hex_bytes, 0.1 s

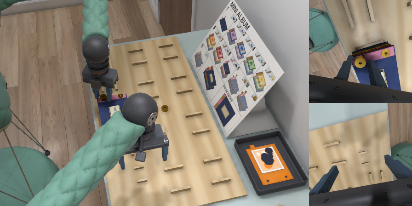R -50 933 668, 0 100 0, -97 0 -23, 110. L -200 998 989, 0 100 0, 95 0 -30, 37. Camera 1065, -1 72 69, 100 2 0

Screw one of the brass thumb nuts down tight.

800800800800800800000800800800800800800FFF
